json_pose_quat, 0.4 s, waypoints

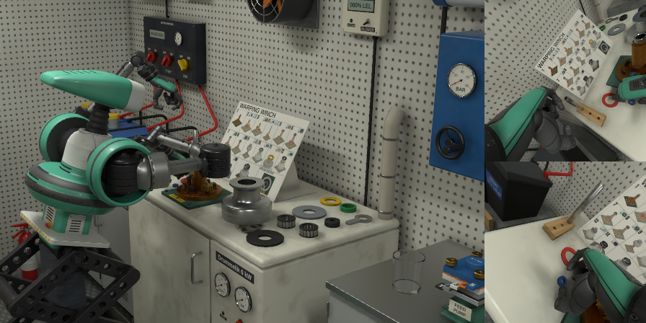R 455 135 827, 1 -1 -100, 94 33 1, 20, tips 17 22 106, 17 72 107, 7 43 74, -10 40 66, -21 39 59. L 521 292 1054, 0 0 -100, -86 51 0, 18, tips 17 -23 106, 17 -70 108, 6 -44 74, -10 -40 66, -22 -39 59. Base. Camera -666 -1875 1595, 55 78 -29, 82 -58 0
{"right": {"position": [0.455, 0.135, 0.827], "rotation": [0.006, 0.578, 0.816, -0.001], "gripper": 0.020, "thumb": [0.017, 0.022, 0.106], "index": [0.017, 0.072, 0.107], "middle": [0.007, 0.043, 0.074], "ring": [-0.010, 0.040, 0.066], "little": [-0.021, 0.039, 0.059]}, "left": {"position": [0.521, 0.292, 1.054], "rotation": [0.000, -0.497, 0.868, 0.001], "gripper": 0.018, "thumb": [0.017, -0.023, 0.106], "index": [0.017, -0.070, 0.108], "middle": [0.006, -0.044, 0.074], "ring": [-0.010, -0.040, 0.066], "little": [-0.022, -0.039, 0.059]}, "base": [0.000, 0.000, 0.000]}

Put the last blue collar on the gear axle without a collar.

{"right": {"position": [0.456, 0.131, 0.816], "thumb": [0.017, 0.023, 0.106], "index": [0.017, 0.071, 0.107], "ring": [-0.010, 0.040, 0.065]}, "left": {"position": [0.521, 0.291, 1.054], "gripper": 0.019, "middle": [0.006, -0.043, 0.073], "little": [-0.021, -0.039, 0.059]}}
